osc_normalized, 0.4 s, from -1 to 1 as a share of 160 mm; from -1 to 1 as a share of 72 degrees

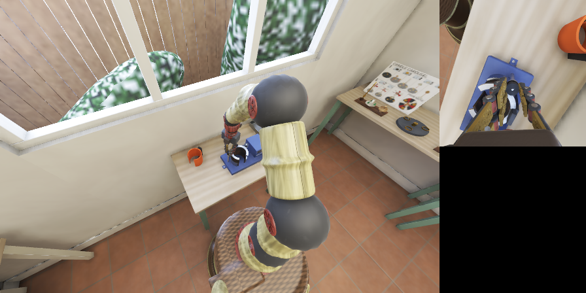R 524 -95 147, 1 0 -100, 83 56 1, 23. Camera 47 163 922, 55 -23 -80, -38 -93 0

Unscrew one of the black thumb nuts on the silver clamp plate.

[-0.004, 0.001, 0.001, -0.003, 0.001, 0.376, 0.49]
